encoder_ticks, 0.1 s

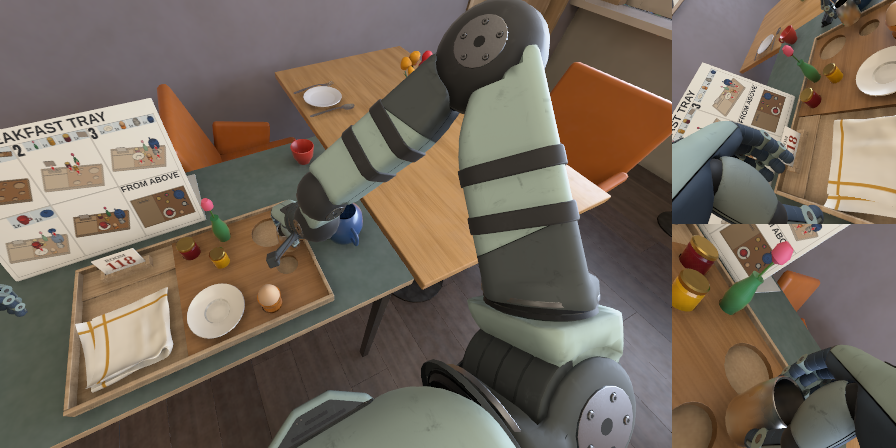R joints 131 16 38 125 37 29 -3, 489 -95 89, 11 1 -99, 98 17 11, 42, tips 13 11 105, 18 66 105, 3 66 105, -10 60 102. L joints 149 80 52 113 67 -20 -90, 434 334 200, 0 -1 -100, -77 64 -1, 44, tips 13 -11 104, 18 -67 106, 4 -68 106, -10 -68 102. Torso joints 678. Base. Head -26 53. Camera 120 -31 603, 54 -27 -80, -44 -90 0
3544,2228,2480,3467,2466,2379,2010,42,13,11,105,18,66,105,3,66,105,-10,60,102,3745,2964,2641,3333,2812,1819,1022,44,13,-11,104,18,-67,106,4,-68,106,-10,-68,102,678,0,0,2048,1750,2651

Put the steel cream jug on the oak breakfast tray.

3530,2158,2502,3500,2533,2414,2153,28,13,34,100,17,51,103,3,58,103,-10,61,102,3745,2964,2642,3334,2812,1820,1024,44,14,-11,105,18,-67,106,3,-68,106,-10,-69,102,678,0,0,2048,1750,2651
